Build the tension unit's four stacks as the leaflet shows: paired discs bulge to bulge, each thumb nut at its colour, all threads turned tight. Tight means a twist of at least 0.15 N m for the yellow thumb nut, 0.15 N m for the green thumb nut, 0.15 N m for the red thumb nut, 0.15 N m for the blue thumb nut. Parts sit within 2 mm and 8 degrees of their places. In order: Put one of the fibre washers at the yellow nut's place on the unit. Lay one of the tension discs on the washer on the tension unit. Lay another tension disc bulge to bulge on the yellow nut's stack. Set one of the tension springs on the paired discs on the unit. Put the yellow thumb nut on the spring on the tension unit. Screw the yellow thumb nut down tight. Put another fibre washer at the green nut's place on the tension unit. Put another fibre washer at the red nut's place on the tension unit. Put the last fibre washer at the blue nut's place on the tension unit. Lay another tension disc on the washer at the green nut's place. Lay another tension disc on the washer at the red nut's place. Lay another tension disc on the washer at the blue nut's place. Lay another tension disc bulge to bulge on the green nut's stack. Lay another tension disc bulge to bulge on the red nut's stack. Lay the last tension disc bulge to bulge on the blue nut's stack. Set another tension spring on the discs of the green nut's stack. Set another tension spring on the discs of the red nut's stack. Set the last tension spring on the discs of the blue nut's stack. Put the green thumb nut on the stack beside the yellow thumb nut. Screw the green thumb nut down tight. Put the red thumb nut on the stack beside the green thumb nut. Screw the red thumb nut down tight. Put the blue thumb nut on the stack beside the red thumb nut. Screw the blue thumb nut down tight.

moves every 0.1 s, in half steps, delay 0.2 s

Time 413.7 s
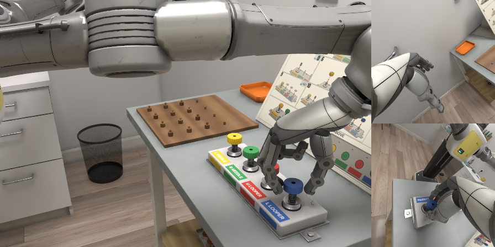C524 R542582374500600502403500523031t515527634i526574635m507575635r489544571e483519365 L477531562500600500403500476104t509510633i525388635m506387635r489387631e390528600

R496496494496478500500e503498516
R496498496
hold
hold
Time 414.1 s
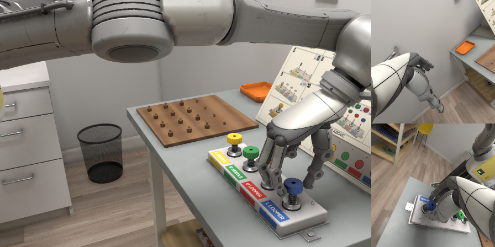C524 R542581374500600501401500487031t515527634i526574635m507575635r489544571e483514370 L477531562500600500403500476104t509510633i525388635m506387635r489387631e390528600

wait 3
R496498498
hold
R496498498
hold
hold
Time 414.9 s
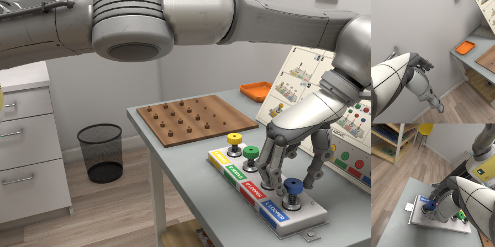C524 R541581374500600500401500488031t515527634i526574635m507575635r489544571e483514371 L477531562500600500403500476104t509510633i525388635m506387635r489387631e390528600

Rt500503500i500497500m500497500
R496498498500502500500t501505500i500495500m500495500
R496498498500504500500t501505500i500495500m500495500
R496498498500506500500t501504500i500495500m500494500
R498498498500514500500t500499500i500494500m500499500
R498500498500530500500t500504499i499498499m500497499
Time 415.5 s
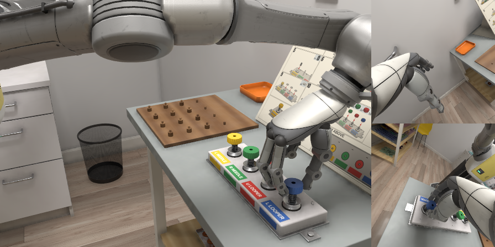C524 R541581374499600500401499489024t515530634i526570636m507571636r489544571e483514370 L477531562500600500403500476104t509510633i525388635m506387635r489387631e390528600

R496500498500564500500t501511497i498496498m499494497r500500497
R496500498500596498500t502517495i498492497m499491496e499510478
R496500498500612498500t501517495r500500497
R496500498500618500500t501516495i499491497r500500497e462490408
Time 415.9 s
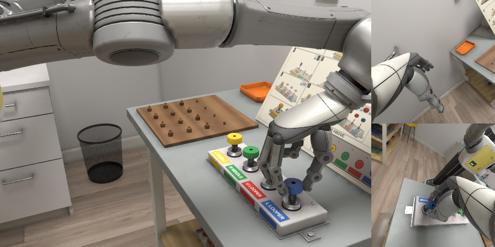C524 R541581374499600500401500512022t515531634i526568635m507570636r489544570e484516370 L477532562500600500403500476104t509510633i525388635m506387635r489387631e390528600

R494500498502618500500t501515495m500491497r500500497e446498372
R496498498502618498500t501516495m500492497r500500497e426496361
R496496498502620498500t501516496i498492498r500501497
R496498498502620498500t500516496r500501497
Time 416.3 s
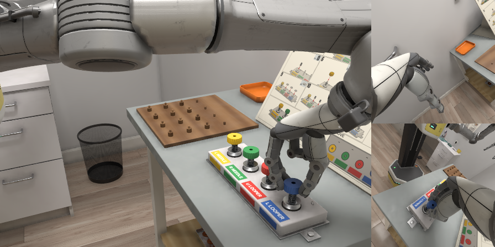C524 R541582374499600499432501573020t516533634i526568635m506569635r489544567e476514352 L477531562500600500403500476104t509510633i525388635m506387635r489387631e390528600

R496498498502618498500t500516496r500501497e414452420
R496498498502616496500t500516495
R496498498502600496500t500515495r500501498
R496498498502584496500t500515495e457452484
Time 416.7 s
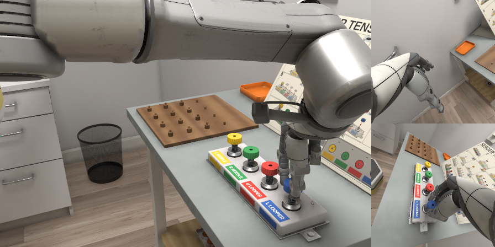C524 R541581374498600499519502598020t516533634i526568635m506569635r489545562e459507330 L477531562500600500403500476104t509510633i525388635m506387635r489387631e390528600

R498500498500574498500t500515496i498490497r500502499
R498498498500568498500t499515496
R496498498500562498500t499515496e490468510
R496500500500558498500t499515495e492498494
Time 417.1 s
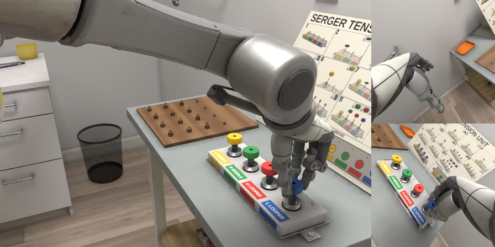C524 R541581374499600500574501568020t516533634i526569636m506570635r489546560e449497326 L477531562500600500403500476104t509510633i525388635m506387635r489387631e390528600

R496500500500558498500t499515495e495526482
R496500500500574498500t499515495e505544482
R496500500500598498500t499515495
R498498500498614498500t499515495
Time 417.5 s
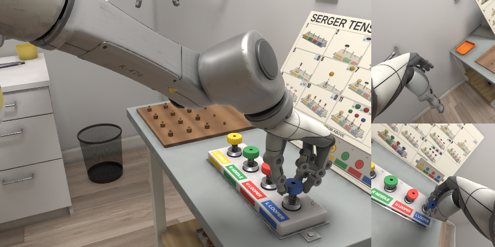C524 R541581374499600500595501531020t516533634i526568636m506570635r489547560e447495325 L478531562500600500403500476104t509510633i525388635m506387635r489387631e391528600

R498498500498618500500t499515495
R498498500498618500500t499515495
R498498500498618500500t498515495e576488591
R498498498496618502500t498516495i498491497
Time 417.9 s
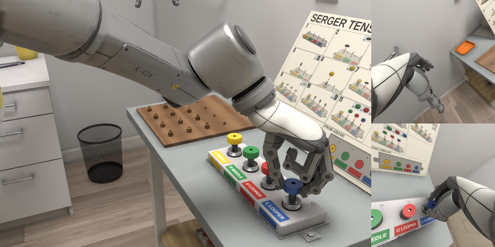C524 R541581374500600501595501468020t516533634i526568635m506569635r489547560e454499329 L477531562500600500403500476104t509510633i525388635m506387635r489387631e391528600

R496498498496618502500t498516495e573498605
R496498500496618502500t498517495i499492498m500493498
R496498500498616502500t498517495e559512602
R496498500498590502500t498517495
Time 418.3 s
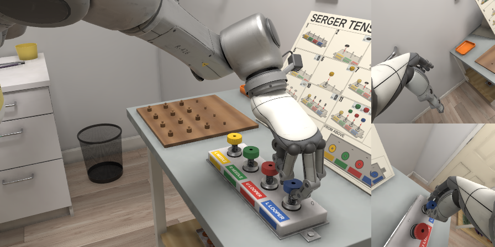C524 R541582374500600501531501405020t516532634i526567635m506568635r489547560e467497346 L478532562500600500403500476104t509510633i525388635m506387635r489387631e390528600

R496498500498554500500t498516495
R496498498498524500500t498516495i498492497
R496498498500508500500t498516495
Rt498516495
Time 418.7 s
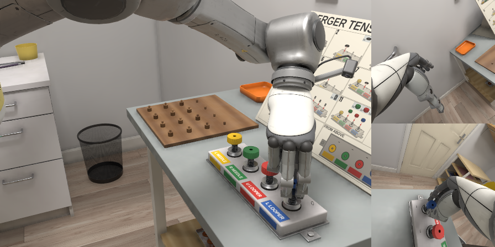C524 R541582374500600500468500405019t516532634i527568636m506569636r489547560e475499360 L478532562500600500403500476104t509510633i525388635m506387635r489387631e390528600

Rt498516495
Rt498515496i498493498m500494498
R496498500500496500500t499507498i499497499m500497499
R496498500500492500500t500499500i501500500m500501500
R496498500500478500500i500501500
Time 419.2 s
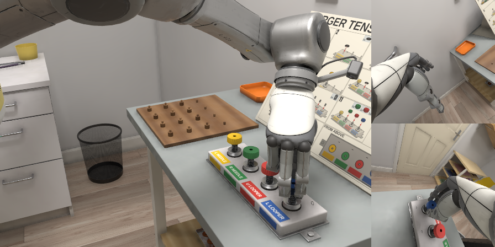C524 R541582374500600500464500407020t516532634i526568635m506569636r489547560e476499361 L477531562500600500403500476104t509510633i525388635m506387635r489387631e390528600

R496498500500460500500t500499500e489490484
R498498498502432500500i499501500m500501500
R498498498502406500500t500498500i500501500m500502500
R498498498502388500500t499497500i500503500m500504500e450488418
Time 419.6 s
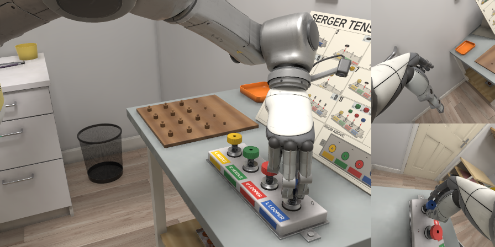C524 R541582374500600500483500401023t515530634i527570636m506570636r489547560e475498359 L477532562500600500403500476104t509510633i525388635m506387635r489387631e390528600

R496500498502382500500t500497500m500503500
R496498500502382498500t500499500i500503500m500502500r500499502e436504407
R496500500502382498500r500497506
R496500500502380498500i499501500r500497507
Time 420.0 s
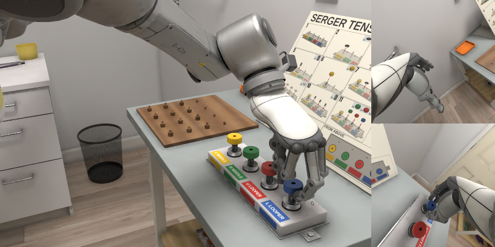C524 R541581374499600500548501412029t515527634i527572635m506574636r489547560e465496344 L477531562500600500403500476104t509510633i525388635m506387635r489387631e390528600

R496500498502380500500r500498507
R496496496502388498500r500499505
R498496496504398498500
R498496496504406500500r500500502
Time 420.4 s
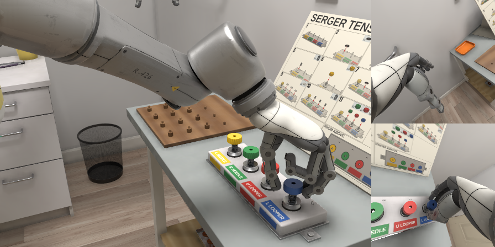C524 R541582375498600499599502486030t515527634i526574636m506574636r489543569e452499327 L477531562500600500403500476104t509510633i525388635m506387635r489387631e390528600

R500496498502414500500
R502496498502424498500e508510502
R500496500502428498500e516534497
R498498498500424500500e524554497
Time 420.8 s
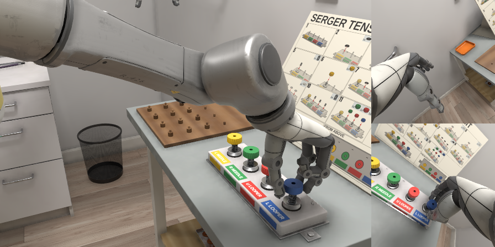C524 R541582374499600499588501548030t515527634i526574636m506574636r489543571e446499322 L477531562500600500403500476104t509510633i525388635m506387635r489387631e390528600

R498498500500416500500e538560508
R498498500502408502500
R498498502502398502500
R498498502502388502500
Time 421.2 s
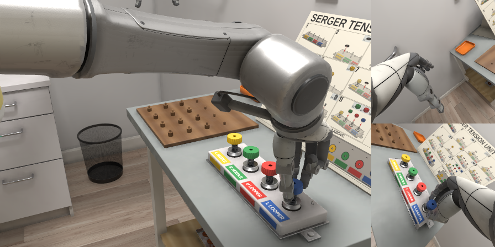C524 R541582374500600499550501587030t515527634i526574636m506574636r489543571e450508322 L477531562500600500403500476104t509510633i525388635m506387635r489387631e390528600

R498498502500382502500
R498498500500380502500e597542614
R498500500498382502500
R496498500496386502500e580522633
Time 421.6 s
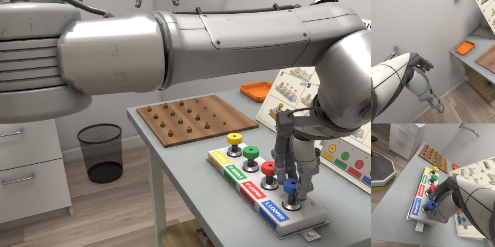C524 R541581374501600501474499597030t515527634i526574636m506574636r489543571e465518333 L478531562500600500403500476104t509510633i525388635m506387635r489387631e390528600

R496500502496400502500
R496496502496414500500e543494602
R496498500496420500500e532472601
R496494498494410498500e524456593
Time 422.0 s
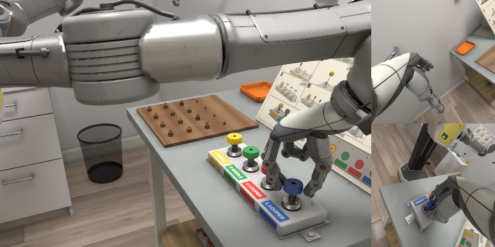C524 R542582374500600502415499553030t515527634i526574636m506574636r489543571e479523355 L478532562500600500403500476104t509510633i525388635m506387635r489387631e390528600

R498492498494404498500e515464567
R496494498494430500500
R498496496496468500500
hold
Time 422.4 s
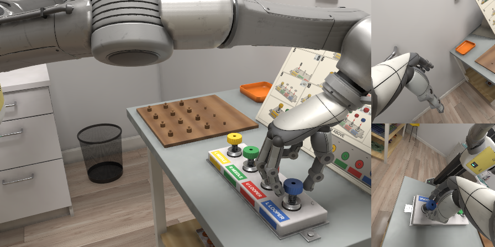C524 R541582375500600502400500501030t515527634i526574636m506574636r489543571e483516369 L477532562500600500403500476104t509510633i525388635m506387635r489387631e390528600

R498498496498500500500
hold
hold
R496498500t500502500i500496500m500496500
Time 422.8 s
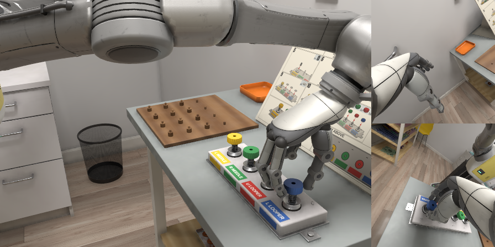C524 R542582374500600501401500488030t515527634i526574636m506574636r489543571e483515370 L477531562500600500403500476104t509510633i525388635m506387635r489387631e390528600

R496498500500502500500t501504501i500495500m500494500
R496498500500504500500i500494500m500494500
R496498500500506500500t501505500i500494500m500494500
R496498498500514500500t500503499i500499499m500498499
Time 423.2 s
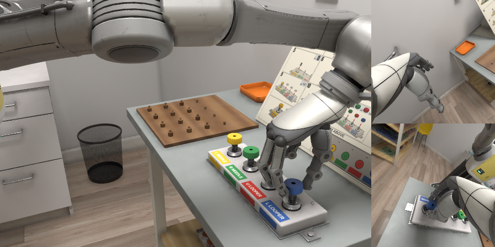C524 R542581374500600500401500488024t515530635i526570636m506570636r489543571e483515370 L477531562500600500403500476104t509510633i525388635m506387635r489387631e390528600

R496498498500530500500t501509498i499497499m500496498r500500499
R496498498500564500500t502516496i499494498m500493497r500500497
R496498498500596500500t502519494i499492497m500491496e497512482
R496498496500612500500t502518494r500500497
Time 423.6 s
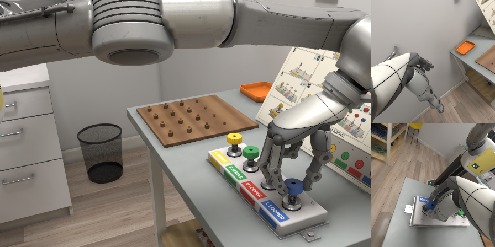C524 R541581374500600500400500504022t515531635i526569635m507569636r489543571e483515370 L477532562500600500403500476104t509510633i525388635m506387635r489387631e390528600

R494498496500618500500t502519494i498491497m500491496r500500497e464490406
R494498496500618500500t502518495r500500497e442498370
R494498496502618498500t502519495i498491498r500500497e426496361
R494496496502618498500t502519495r500501497
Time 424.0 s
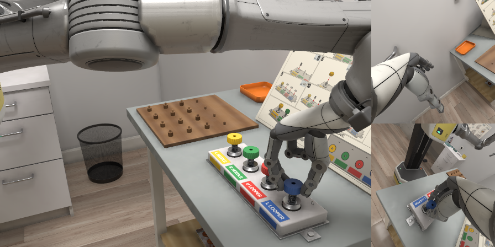C524 R541582374499600499432500574020t515531634i526568635m507568635r489543566e480515359 L477532562500600500403500476104t509510633i525388635m506387635r489387631e390528600

R494496498502620498500t502519495m499491497r500501497
R494498498502620498500t502519495r500501497e414454418
R494498498502616496500t502519495r500501498
R494498498502600496500t502518494
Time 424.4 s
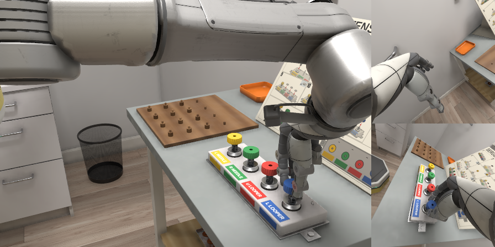C524 R541582374499600499498501600020t515532634i525568635m507568635r489544563e463511334 L477531562500600500403500476104t509510633i525388635m506387635r489387631e390528600

R494498500502582498500t501518494i499490497r500502499e457452484
R496498500500572498500t501517494
R494498500500568498500t501517495
R494498502500564498500t501517495e486480499
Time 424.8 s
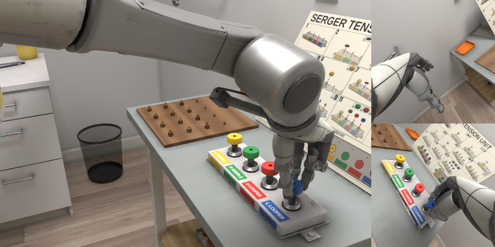C524 R541582374499600500569501572020t516533634i526569636m506568636r489546561e450501325 L477531562500600500403500476104t509510633i525388635m506387635r489387631e390528600

R494498502500562498500t501517495e491512486
R494498502500564498500t501518495e497532482
R494498502500580498500t501517495e509542488
R496498502498602498500t501517495
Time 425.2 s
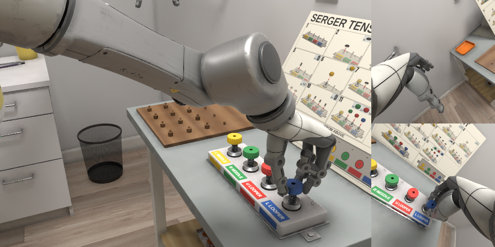C524 R541582374499600500594501534020t516533634i526569636m506568636r489547560e446496324 L478531562500600500403500476104t509510633i525388635m506387635r489387631e390528600

R496498502498616498500t501517495i498489497
R498498504498618498500t501517495
R498498504498618500500t501517495
R498498502498618500500t501518494i498490497e578488595
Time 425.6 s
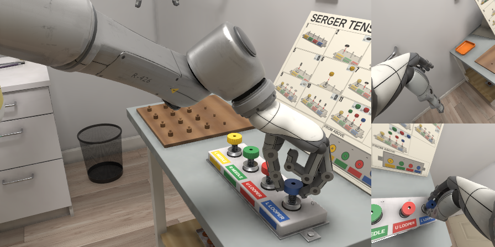C524 R541582374500600501593501464020t516533634i526569636m506568636r489547560e451501325 L477531562500600500403500476104t509510633i525388635m506387635r489387631e390528600

R498498502498618500500t501518494
R498496502498618502500t501518494
R498498500498618502500t501519494e565504603
R498498500498614502500t501519495m500492497
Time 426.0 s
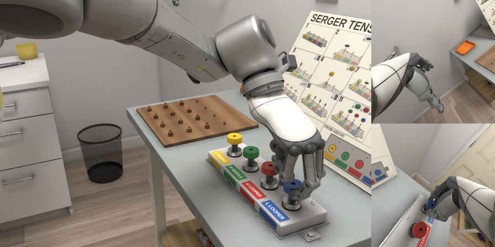C524 R541582374501600501536501407020t515532634i526568635m506567635r489547560e465500341 L477532562500600500403500476104t509510633i525388635m506387635r489387631e391528600

R498496502496584502500t501519494e542510578
R498496500498548502500t501519495
R498496500500520500500t501519494
Rt501519494
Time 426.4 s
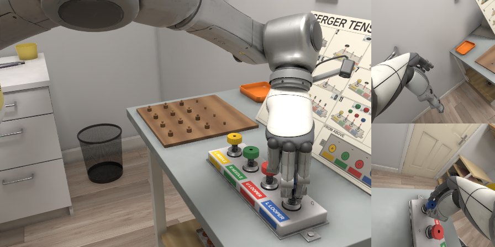C524 R541582374500600500469500405020t515532634i526568635m507568636r489547560e475501357 L478532562500600500403500476104t509510633i525388635m506387635r489387631e390528600

Rt501519494
Rt501518494
Rt501518494
Rt501518494
Rt501518495
R500496500t501518495
Rt501518495
R500496500500500500500t501518494
Rt501518494
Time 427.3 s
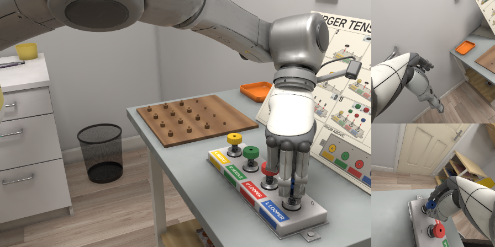C524 R541582374500600500465500406020t515532634i526568635m507568636r489547560e476501360 L477531562500600500403500476104t509510633i525388635m506387635r489387631e390528600

Rt501518495
R498496500500498500500t500510498i499495499m500495498
R498496500500496500500t500501500i500499500m500499500
R498496500500486500500t500499500i500501500m500501500
R498496500500468500500
R498498500500444500500t500499500m500501500
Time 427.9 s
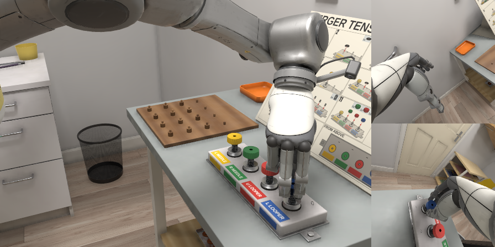C524 R541582374499600500467500406022t515531635i526569636m507569636r489547560e476501360 L477531562500600500403500476104t509510633i525388635m506387635r489387631e390528600

R498498498502414498500t500499500i500500499
R498498498502392498500t499496499i500504499m500504499e453486424
R496498500502384500500t499497500m500506499r500498505
R496498500500382500500
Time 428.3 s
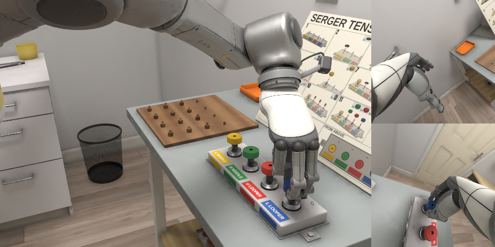C524 R541581374500600500513500401025t515530634i526571635m506570636r489547560e472499352 L477532562500600500403500476104t509510633i525388635m506387635r489387631e390528600

R496500498502382498500m500501500r500499506e434510411
R496500498502382498500i500499500r500499506
R496500498504384500500r500499505
R498500496502388500500
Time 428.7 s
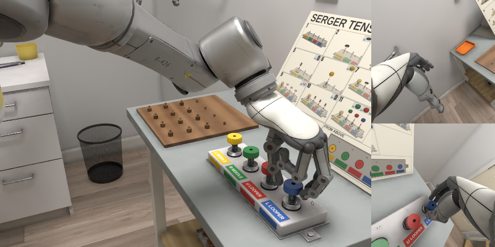C524 R541581375499600499582500443032t515527634i526575635m506575635r489545567e459499334 L477531562500600500403500476104t509510633i525388635m506387635r489387631e390528600

R498498494504396500500e458504464
R498498494504404500500r500500501
R500496496504414500500
R502496496502424498500e506502504
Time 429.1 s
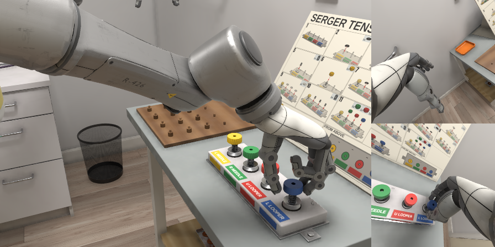C524 R541582375499600499600501508031t515527635i526574635m506574635r489544571e448501322 L477531562500600500403500476104t509510633i525388635m506387635r489387631e390528600

R502496498502430498500e516522503
R500498498500426500500e524546501
R498498500500416502500e536562506
R498498500500408502500
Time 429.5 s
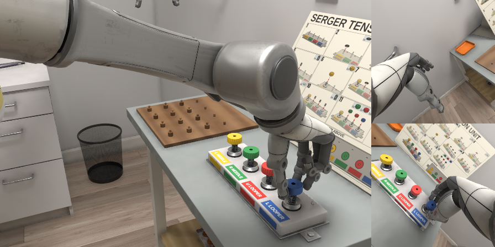C524 R541581374500600500580500560031t515527635i526574635m506575635r489544571e447502322 L477532562500600500403500476104t509510633i525388635m506387635r489387631e390528600

R498498500502398502500
R498498502502388502500
R498500502500382502500
R498500500500380502500e597544610
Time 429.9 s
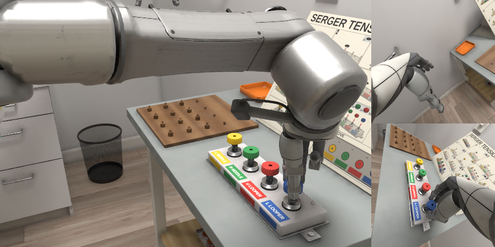C524 R541581374500600500519500598031t515527635i526574635m506574635r489544571e455513325 L477531562500600500403500476104t509510633i525388635m506387635r489387631e391528600

R498500500498382502500
R498498500498384502500e584524636
R496500500496398502500
R496496502496412502500e547504608
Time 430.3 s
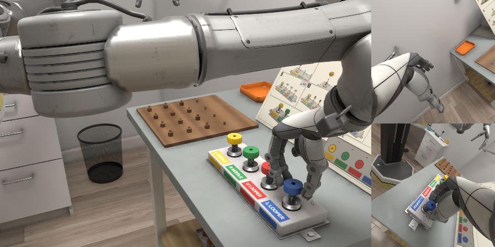C524 R542581374501600502441499580031t515527635i526574635m506574635r489544571e473521343 L478531562500600500403500476104t509510633i525388635m506387635r489387631e390528600

R494500500494420500500e534476601
R496496498494412500500e526460601
R498492496494404498500e515460573
R498492500496424500500
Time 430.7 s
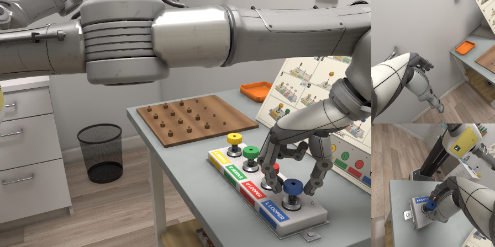C524 R541582375500600502407499537031t515527635i526574635m506574635r489544571e482521362 L477531562500600500403500476104t509510633i525388635m506387635r489387631e390528600

R496496496496462500500
hold
hold
hold
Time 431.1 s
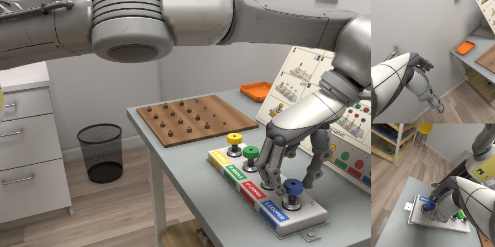C524 R541581374500600501401500488031t515527635i526574635m506574635r489544571e483515370 L477532562500600500403500476104t509510633i525388635m506387635r489387631e390528600

hold
hold
hold
hold
hold
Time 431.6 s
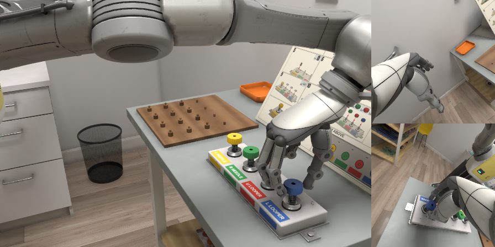C524 R542581374500600500401500488031t515527635i526574635m506574635r489544571e483514370 L477531562500600500403500476104t509510633i525388635m506387635r489387631e390528600

R496500498t501504500i500499501m500497500
R496502498500502500500t501506500i500496501m500495500
Rt501506500i500495500m500495500
R496498498500506500500t501505500i500493500m500495500
R496498498500514500500t500500499i500493500m500499500
R496498498500530500500t501507498i499496499m500497499r500500499
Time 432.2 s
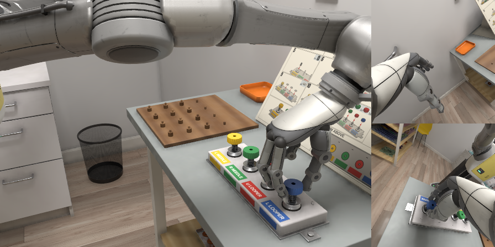C524 R541582374500600500401500489024t515531635i526571636m506571636r489544571e483515370 L477531562500600500403500476104t509510633i525388635m506387635r489387631e390528600

R496500498500564500500t501514496i498495497m500495497r500500497
R496500498500596500500t502516496i498495497m500494497e495512482
R496500496500612500500t501515496r500500497
R494498496502618500500t501515496i499493498m500494498r500500497e464490406
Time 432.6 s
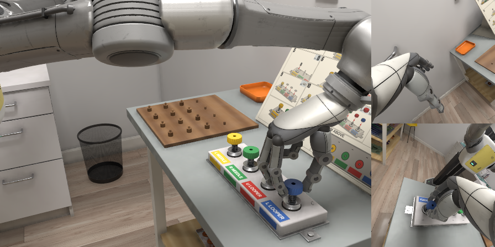C524 R541582374500600500400500504022t515531634i526568636m506569636r489544571e483516369 L477531562500600500403500476104t509510633i525388635m506387635r489387631e390528600

R494500496502618500500t501516496i499491498m500493498r500500497e442498370
R494498496502618498500t501517495r500500497e426494361
R496496498502618498500t501518495r500501497
R494498498502618498500t501517495m500492497r500501497
